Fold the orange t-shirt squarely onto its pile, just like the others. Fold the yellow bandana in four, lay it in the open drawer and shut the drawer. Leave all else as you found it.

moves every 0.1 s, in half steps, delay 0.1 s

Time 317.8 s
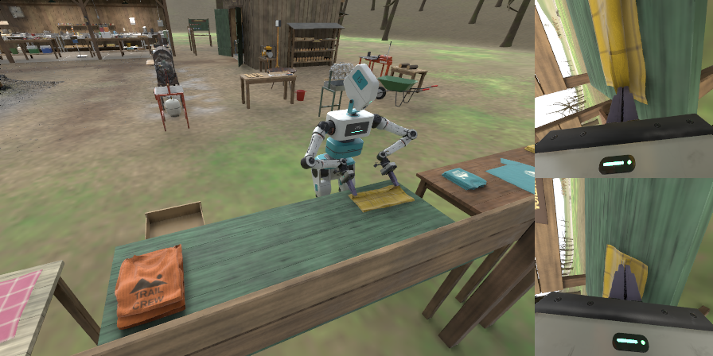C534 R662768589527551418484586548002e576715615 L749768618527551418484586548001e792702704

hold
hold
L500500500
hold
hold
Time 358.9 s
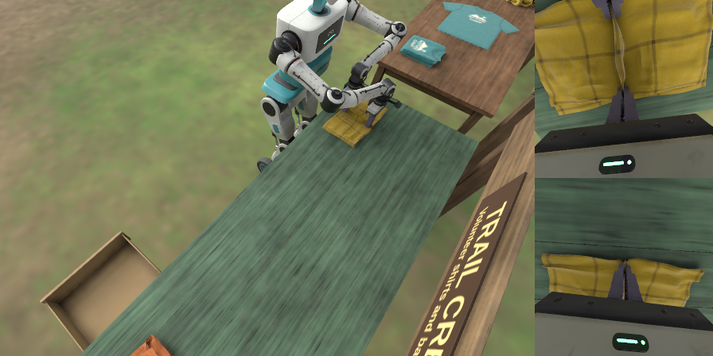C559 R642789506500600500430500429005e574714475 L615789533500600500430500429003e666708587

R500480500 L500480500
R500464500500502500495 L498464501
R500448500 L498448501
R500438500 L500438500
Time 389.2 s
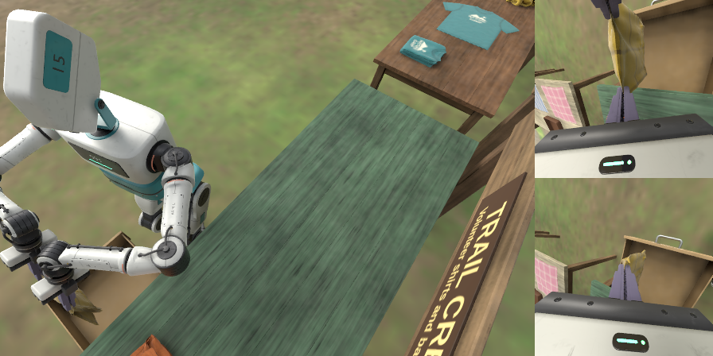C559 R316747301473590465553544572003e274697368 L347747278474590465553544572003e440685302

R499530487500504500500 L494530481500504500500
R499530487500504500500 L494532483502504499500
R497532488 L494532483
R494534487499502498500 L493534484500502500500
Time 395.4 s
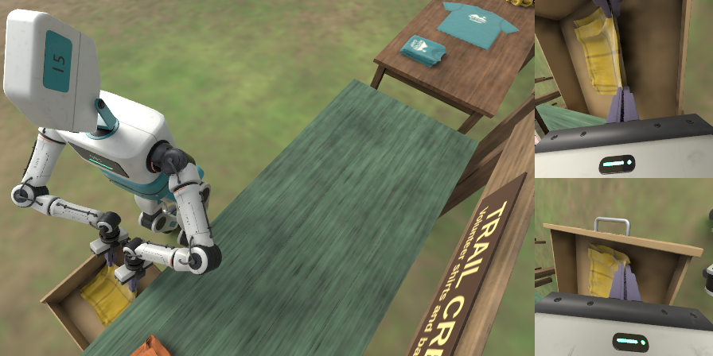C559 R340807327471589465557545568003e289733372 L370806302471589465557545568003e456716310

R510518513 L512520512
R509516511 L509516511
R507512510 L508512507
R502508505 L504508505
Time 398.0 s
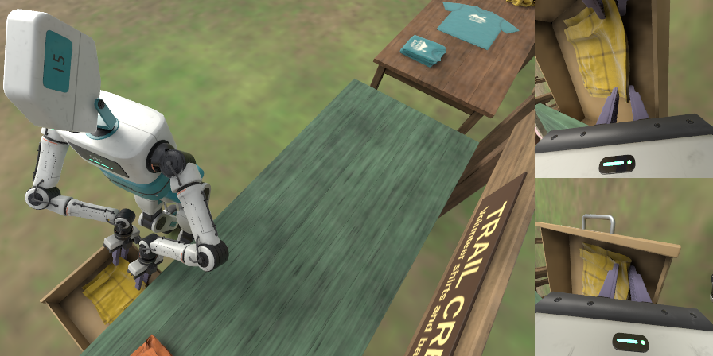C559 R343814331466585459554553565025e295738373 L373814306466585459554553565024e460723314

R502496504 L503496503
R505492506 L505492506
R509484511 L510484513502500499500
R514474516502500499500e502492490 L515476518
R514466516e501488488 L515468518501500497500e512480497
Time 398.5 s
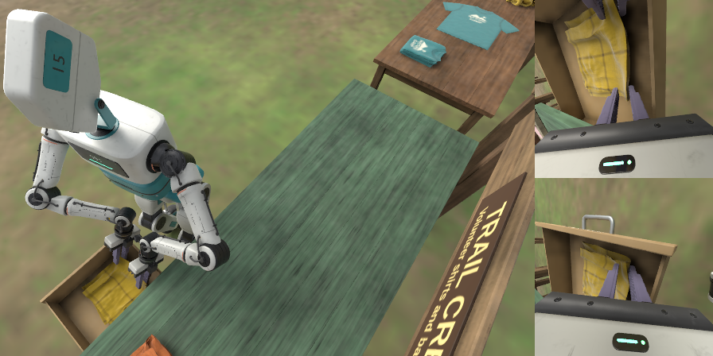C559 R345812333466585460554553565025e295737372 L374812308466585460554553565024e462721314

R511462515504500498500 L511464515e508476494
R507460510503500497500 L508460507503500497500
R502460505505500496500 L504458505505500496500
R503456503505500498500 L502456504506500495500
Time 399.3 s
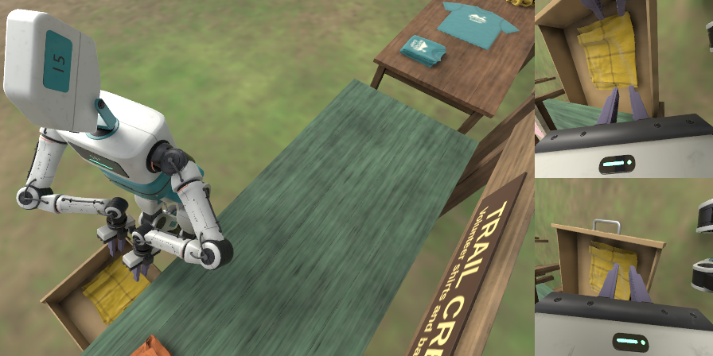C559 R347793336472590466557545569025e292730368 L377793311471589466558545569024e465709311

R495458498507500492500e480446480 L495458498508500494500
R491458500510502493500e475446485 L492458497509500491500
R488458499510502493500e477446488 L488458497509500491500
R488462497508500494500e474446492 L486462498507500492500
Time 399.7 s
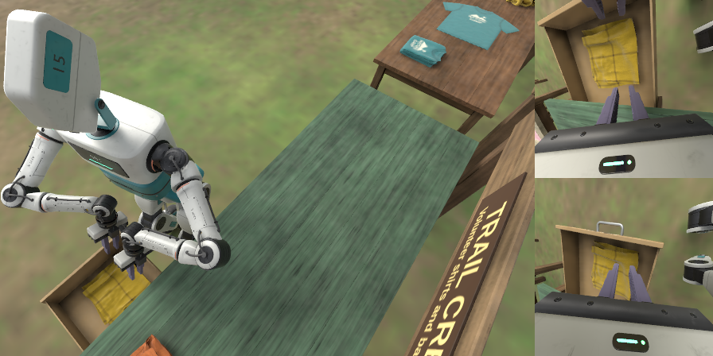C559 R346783336476593472559537572025e287718365 L376783311476593472560537571024e462703308

R489468496506500495500e477460497 L487468500506500495500
R492478497505500496500e484482503 L490478498505500496500
R493488499 L495488498
R497494499502500499500 L497494499
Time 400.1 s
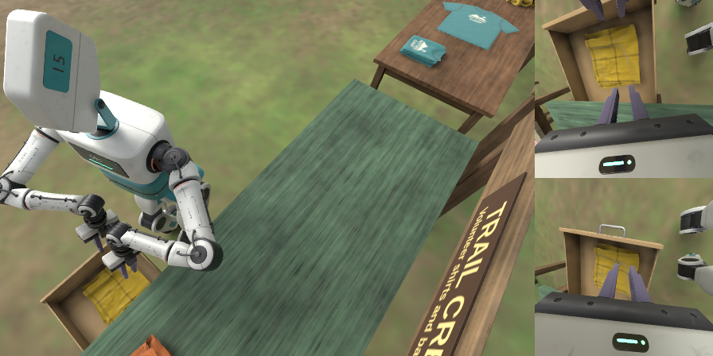C559 R344777336480595476561531573025e283712365 L374777311480595476561531573024e458700307

hold
hold
hold
R492500501498496501500 L502498499
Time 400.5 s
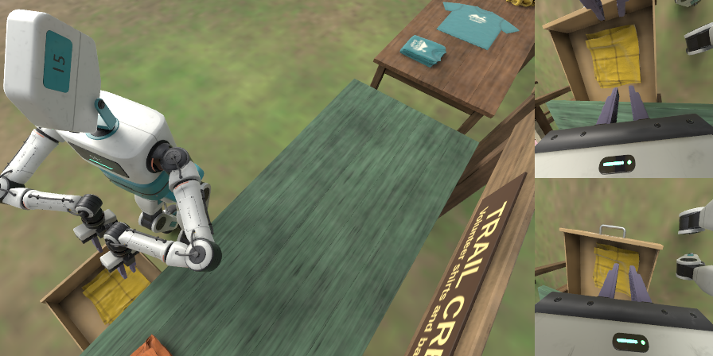C559 R344777335480595476561531573025e283712365 L373777311480595476561531573024e458699307

R486500502496492500500 L502494499500500500507
R474502505493486499500 L503486501
R462502508493478499504 L505480502500500500515
R453502508488472499500 L507476501
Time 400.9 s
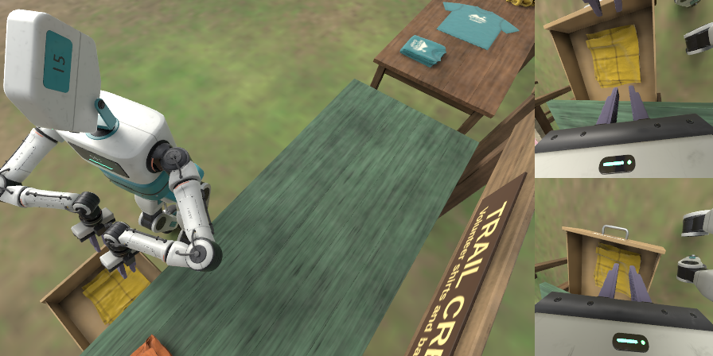C559 R339777336483594471554533577025e275711370 L374775311480595476561531573038e459698307

R451502509487468500506 L507474501502500499507
R451504509487468500500 L507474501
R453504508488468499500 L507474501500500500507
R455506507488468499500 L507476501
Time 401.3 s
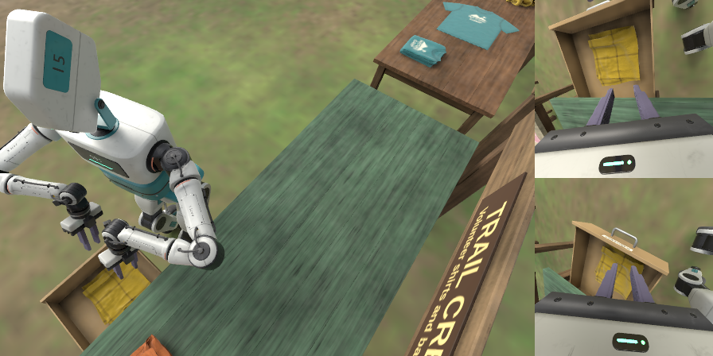C559 R329778338492591459535541584031e259708385 L376769311480595477561530573053e462695308

R457508507487468500504 L507476501500498500507
R460508503487466500500 L507478501
R463508501488466497500 L507480501500500500508
R468508497488468497500 L506480499
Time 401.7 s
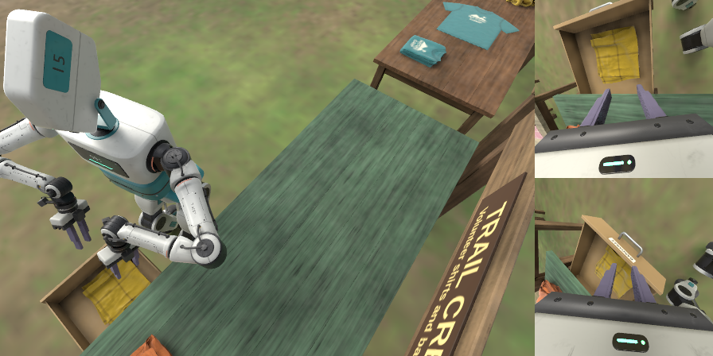C559 R319779339505586450513549586035e248705406 L377764312480595477561531573067e464693309

R471510494487468500500 L506480499500500500510
R473514493487468500500 L507482501
R474516492486468498500 L505484502500500500510
R477520493486466498500 L504484500
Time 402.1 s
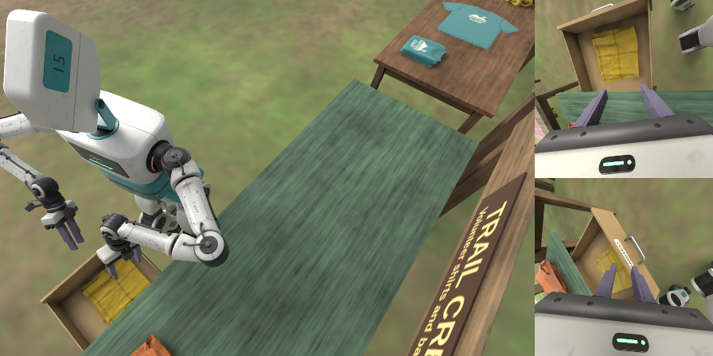C559 R313782338519581444493558581035e245702421 L379759312480595477561531573087e465691309

R477526493487466500500 L506486499500500500510e504482505
R480532494487468500500 L507486501e504484505
R482536495486468498500 L506486499500500500510
R482540495488466497500 L504488500
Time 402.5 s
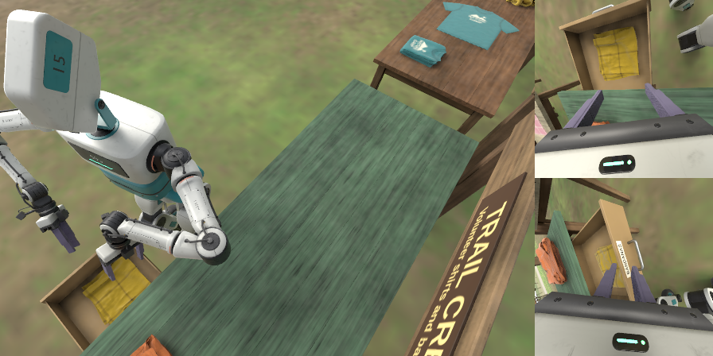C559 R308788337534575443474566571035e244699425 L380756312480595477561531573107e467689310

R483542492487466500500 L504488500500500500510
R481544491485468500500 L504488500
R482546495487468500500e512496435 L504490500500500500508e503498503
R488544497488472499500 L504492500e503498503
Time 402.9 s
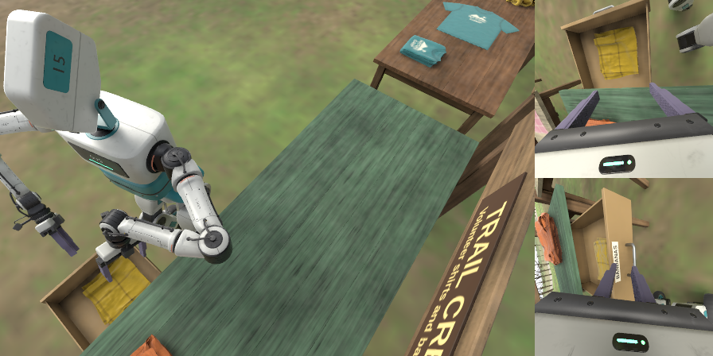C559 R303798335549568445459573554035e246694411 L381753312480595476561531573125e468688311

R495544502493476499500 L504492500
R496530500493482499500
R498518501496488500500e505518491 L502498499
hold
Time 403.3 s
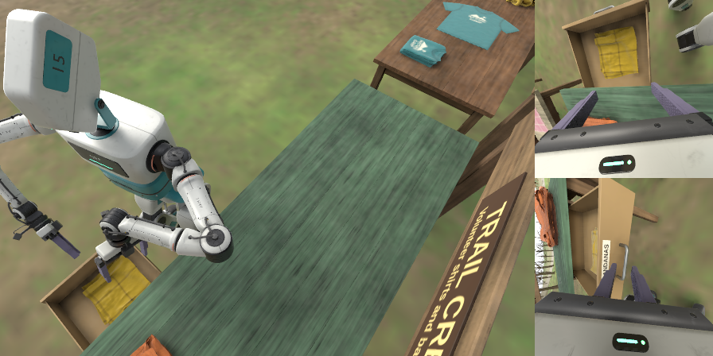C559 R302806335559564450451577542035e248699405 L382752312480595476561531573126e469687311

hold
hold
R499500498
R499502498
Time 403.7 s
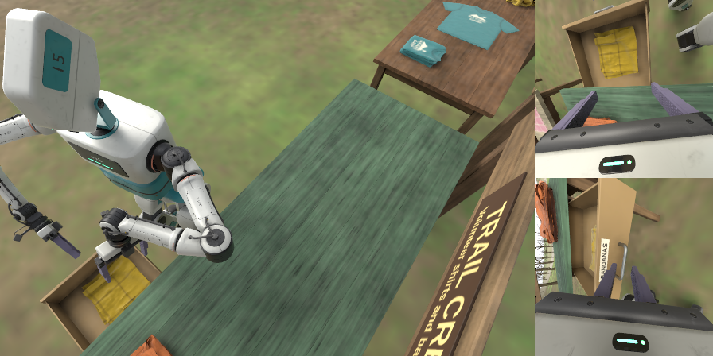C559 R302806335559564451451577541035e248699405 L382752312480595476561531573126e469687311

R506508495
R513512490
R518518485e506528493
R520522482e506534495
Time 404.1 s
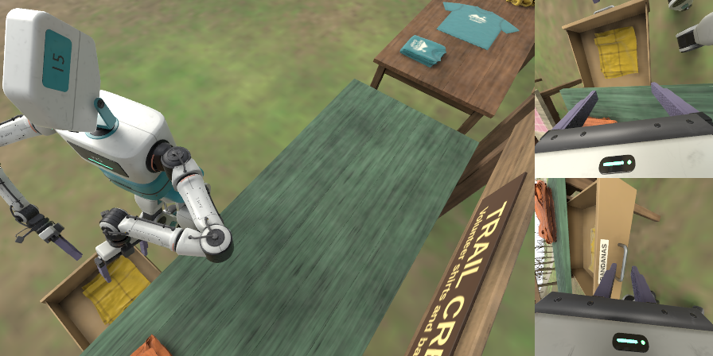C559 R304809333559564451451577541035e249703404 L382752312480595476561531573126e469687311

R520522482e507530492
R519520483e509524487
R518520485e509520487
R514516487e508518490
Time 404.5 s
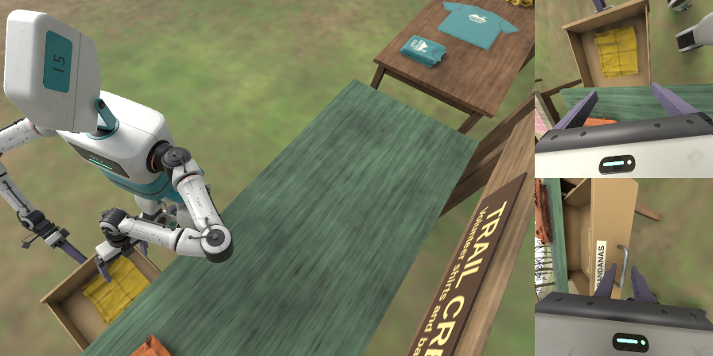C559 R309814329559564451451577541035e251709401 L382752312480595476561531573126e469687311

R507508492e505512496
R504502498
hold
R500500500500500500466
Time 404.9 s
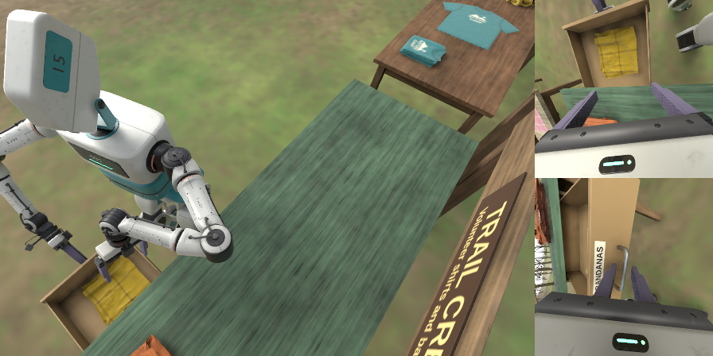C559 R310815328559564451451577541035e251710401 L382752312480595476561531573126e469687311

hold
hold
hold
hold
hold
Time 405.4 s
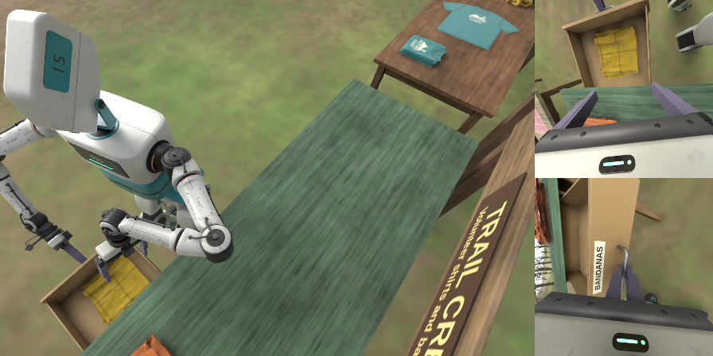C559 R310815328559564451450577541010e251710400 L382752312480595476561531573126e469687311

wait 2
R503500497
R509500491
R520500482
R535500471
R546500461
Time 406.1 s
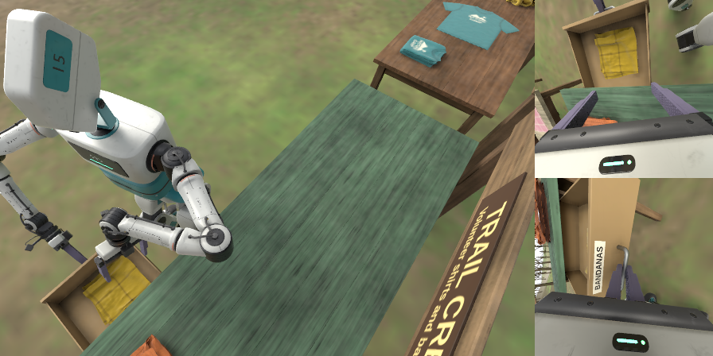C559 R311815327559565451450576541010e252711398 L382752312480595476561531573126e469687311

R551500457
R551500457
R551500457
R551500457
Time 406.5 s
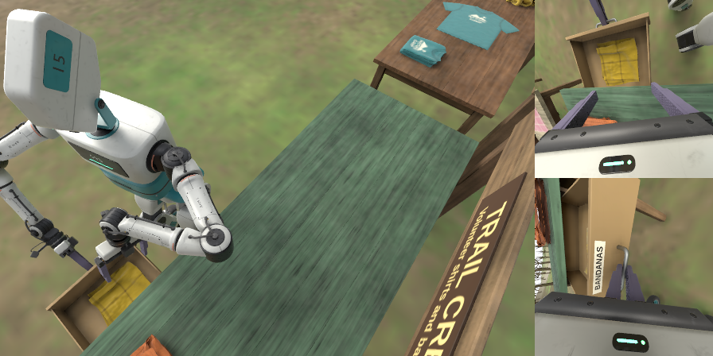C559 R320815319558565451450576541010e257713392 L382752312480595476561531573126e469687311

R551500457
R551500457
R551500457
R551500457
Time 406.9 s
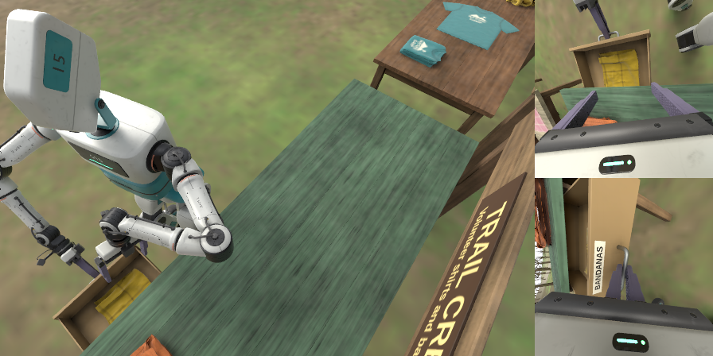C559 R329815312558565451450576541010e262715385 L382752312480595476561531573126e469687311

R551500457
R551500457
R551500457
R551500457
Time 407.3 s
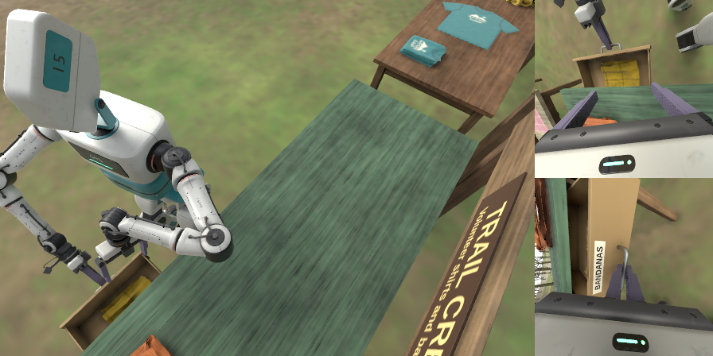C559 R339815304559565451450576541010e269717377 L382752312480595476561531573126e469687311

R551500457
R551498457
R549498458
R551498457
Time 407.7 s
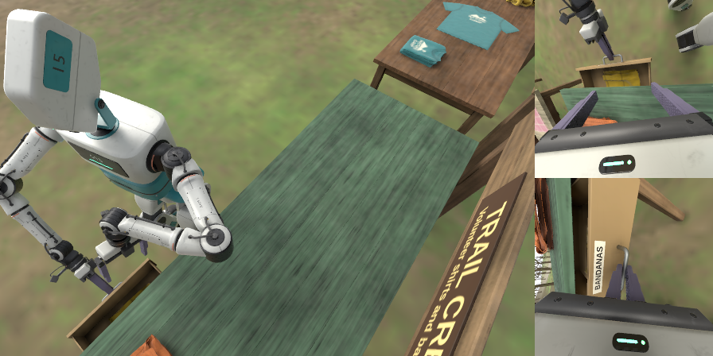C559 R348815296559565451450576541010e278718370 L382752312480595476561531573126e469687311

R551498457
R546498461
R540498467
R531498472
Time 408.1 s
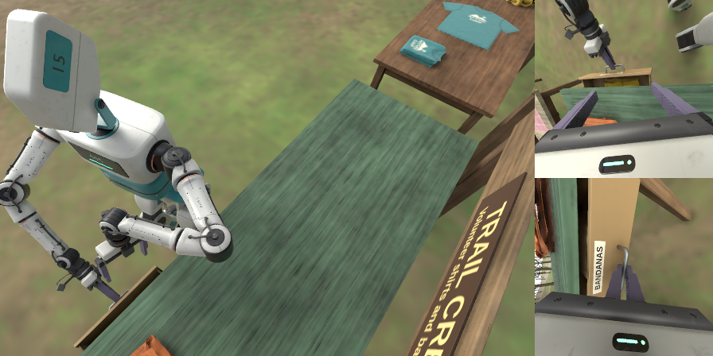C559 R356815289559565452450576541010e287718365 L382752312480595476561531573126e469687311

R524498480
hold
hold
R509498491
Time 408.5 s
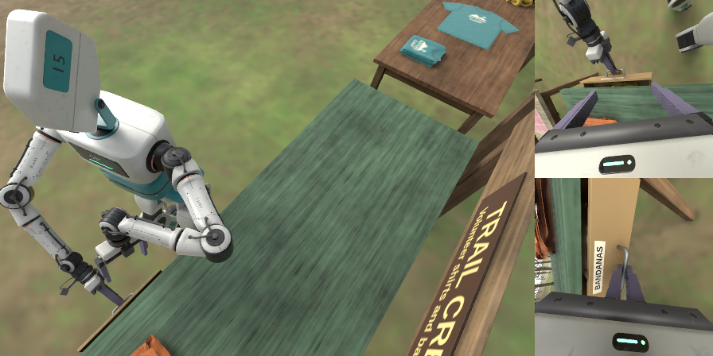C559 R359815287559565452450576541010e289718363 L382752312480595476561531573126e469687311

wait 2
R511498491
R514498487
R516498486
R516498486
R514498487
